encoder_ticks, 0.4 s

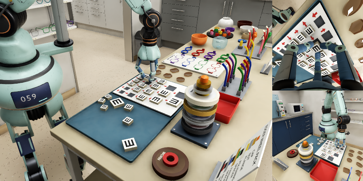R joints -59 42 97 -11 38 26, 250 456 45, 0 -1 -100, 75 66 0, 23, tips 0 -21 147, 13 8 144, -19 11 146. Torso joints 275. Base. Camera 905 -59 485, -70 48 -52, 57 82 -2
1379,2528,3151,1919,2475,2343,23,0,-21,147,13,8,144,-19,11,146,275,0,0,2048

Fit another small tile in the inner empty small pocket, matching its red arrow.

1378,2539,3150,1915,2466,2356,9,0,-13,143,12,6,143,-11,-1,141,275,0,0,2048
